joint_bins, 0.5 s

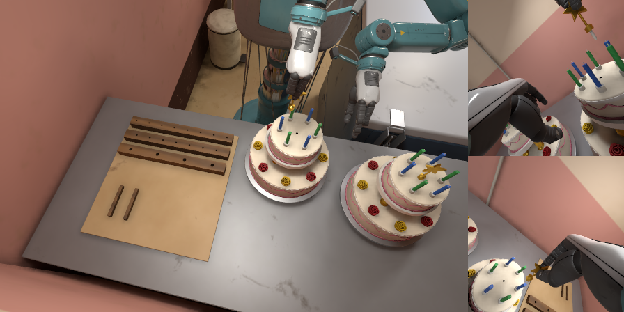R joints 101 3 -82 82 56 -93 80, 535 44 367, 6 0 -100, 100 -7 6, 0, tips 15 37 124, 17 52 126, 7 45 63. L joints 48 53 -64 132 0 -79 82, 494 209 234, 47 -2 -88, -88 -14 -46, 38, tips 15 -11 124, 15 -83 126, 6 -44 74. Torso joints 408. Base. Camera 948 3 842, -44 -10 -89, -22 98 0

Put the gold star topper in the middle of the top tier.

115 111 107 116 116 144 144 0 128 128 128 128 128 128 128 128 128 127 128 128 128 127 129 128 101 128 128 128 128 128 128 128 128 128 129 128 128 128
